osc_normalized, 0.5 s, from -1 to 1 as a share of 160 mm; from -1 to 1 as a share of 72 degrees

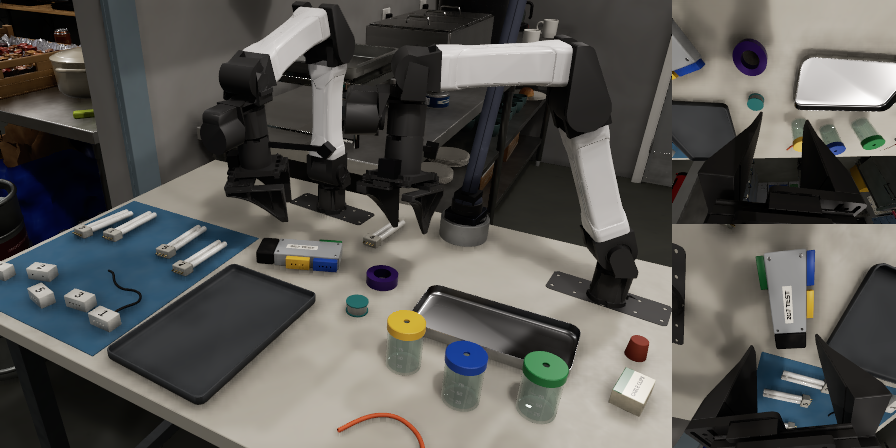R 288 -242 109, -7 5 -100, 82 57 -3, 75. L 272 9 143, 22 9 -97, 2 99 10, 52. Camera 1010 374 565, -73 -51 -46, -58 82 1

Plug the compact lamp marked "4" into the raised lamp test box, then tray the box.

[0.096, -0.159, -0.252, 0.071, 0.022, -0.105, -0.99, -0.522, -0.591, -0.200, -0.044, -0.091, 0.000, -0.39]
